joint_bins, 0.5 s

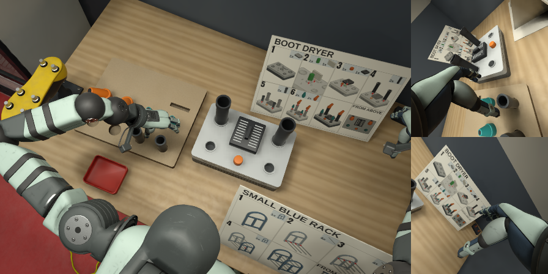R joints 162 16 -10 89 -8 -37 -25, 563 -317 375, 0 0 -100, 98 22 0, 81, tips 13 -10 103, 18 89 104, 3 90 105, -11 90 102. L joints 109 82 81 134 57 -5 -84, 385 233 174, 1 0 -100, -64 77 -1, 76, tips 12 5 105, 20 -83 105, 5 -83 105, -8 -34 55. Torso joints 713. Base. Camera 106 -39 1124, 32 15 -94, 44 -90 1

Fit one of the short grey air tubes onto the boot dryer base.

128 128 128 128 128 128 128 255 128 128 128 128 128 128 128 128 128 128 128 128 115 139 114 127 112 135 103 241 128 128 128 128 128 128 128 128 128 128 128 128 128 128 128 128
